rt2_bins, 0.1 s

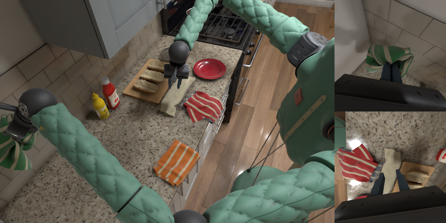R 656 -208 633, 16 -8 -98, 98 11 15, 32. L 1130 214 845, 78 -2 -62, -2 -100 0, 4. Base. Camera 572 565 1366, 11 -64 -76, -99 -7 -8

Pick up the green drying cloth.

0 128 128 128 128 128 128 181 127 124 144 127 124 123 253 128 128 128
